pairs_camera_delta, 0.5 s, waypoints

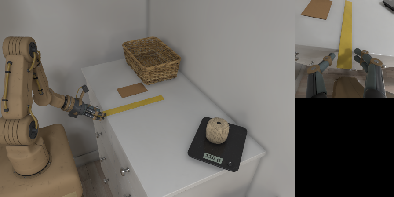R -195 60 1045, 75 29 59, 49 34 -80, 43, tips 0 -29 122, 10 28 123, -10 28 123. Camera 691, 0 -80 -61

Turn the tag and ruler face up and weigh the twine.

position x=+1 y=+0 z=+1 grip=-2 thumb thumb_x=+0 thumb_y=+3 thumb_z=+2 index index_x=+0 index_y=+4 index_z=+1 middle middle_x=+0 middle_y=-3 middle_z=+2
